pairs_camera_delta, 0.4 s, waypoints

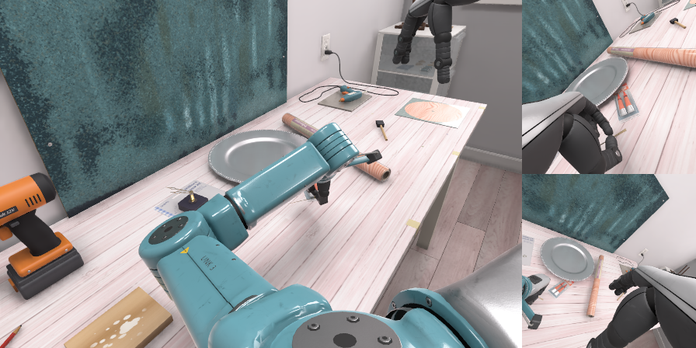R 258 -176 536, 3 84 54, -19 -53 83, 96, tips 15 -12 123, 21 106 124, 4 106 125. L 122 55 740, 18 78 60, 39 50 -77, 0, tips 18 -36 106, 19 -54 108, 6 -44 68. Camera 1254, -3 -84 -54

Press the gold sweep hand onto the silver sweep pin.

R: position x=+0 y=+0 z=+0 | L: position x=-148 y=-17 z=+20 rotation rx=+0.2 ry=+6.2 rz=+4.0 thumb thumb_x=+0 thumb_y=-2 thumb_z=-1 index index_x=+0 index_y=+3 index_z=-2 middle middle_x=+0 middle_y=+0 middle_z=+0
